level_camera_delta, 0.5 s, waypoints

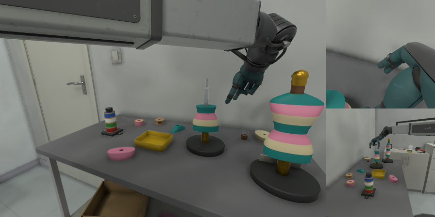R 240 106 524, -35 91 23, 57 1 82, 72, tips 15 4 122, 24 91 123, 6 91 123, -8 31 78, -18 32 70. Base. Camera 1094, -1 25 97, 100 4 0

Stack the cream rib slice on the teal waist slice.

R558544517501565499500t500500500i500500500m500500500r500500499l500500500 B500500500
